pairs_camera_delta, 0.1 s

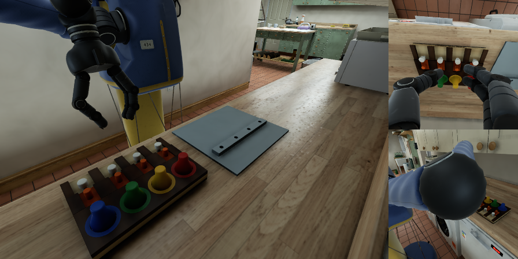R -204 -35 480, 21 92 32, 72 -37 58, 44, tips 0 -34 176, 15 33 178, -15 33 178. Camera 1310, 1 -84 -54

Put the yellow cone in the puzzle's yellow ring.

done
